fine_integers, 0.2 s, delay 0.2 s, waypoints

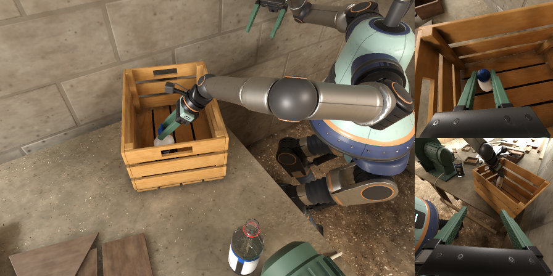R 386 -93 333, 20 78 -59, 96 -28 -5, 80. L 620 285 153, 62 21 -75, 33 -95 0, 29. Camera 327 827 792, 17 -65 -74, -97 -26 0
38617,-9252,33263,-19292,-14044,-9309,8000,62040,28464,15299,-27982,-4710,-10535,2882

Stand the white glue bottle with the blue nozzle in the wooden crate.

38605,-9267,33274,-19291,-14047,-9317,8000,62038,28464,15299,-28027,-4717,-10425,8000
